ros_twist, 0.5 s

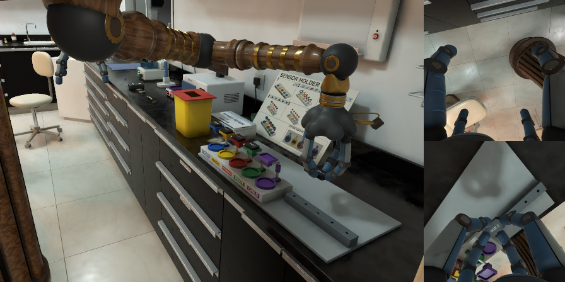R 445 -646 129, 2 -2 -100, -82 58 -3, 24, tips 0 -21 178, 29 0 178, 0 22 178, -27 0 178. L 508 266 263, 0 0 -100, 0 -100 0, 195, tips 0 110 179, 110 0 179, 0 -110 179, -110 0 179. Base. Camera -336 -696 506, 83 40 -39, 45 -89 4

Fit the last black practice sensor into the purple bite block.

right_twist: {linear: {x: -0.009, y: 0.209, z: 0.084}, angular: {x: -0.01, y: -0.03, z: 0.03}}
right_gripper: {position: 0.009}
right_thumb: {thumb_x: 0.000, thumb_y: 0.000, thumb_z: 0.000}
right_index: {index_x: 0.000, index_y: 0.000, index_z: 0.000}
right_middle: {middle_x: 0.000, middle_y: 0.000, middle_z: 0.000}
right_ring: {ring_x: 0.000, ring_y: 0.000, ring_z: 0.000}
left_twist: {linear: {x: 0.000, y: 0.002, z: 0.000}, angular: {x: 0.00, y: 0.00, z: 0.00}}
left_gripper: {position: 0.195}
left_thumb: {thumb_x: 0.000, thumb_y: 0.000, thumb_z: 0.000}
left_index: {index_x: 0.000, index_y: 0.000, index_z: 0.000}
left_middle: {middle_x: 0.000, middle_y: 0.000, middle_z: 0.000}
left_ring: {ring_x: 0.000, ring_y: 0.000, ring_z: 0.000}
cmd_vel: {linear: {x: 0.000, y: 0.000}, angular: {z: 0.000}}
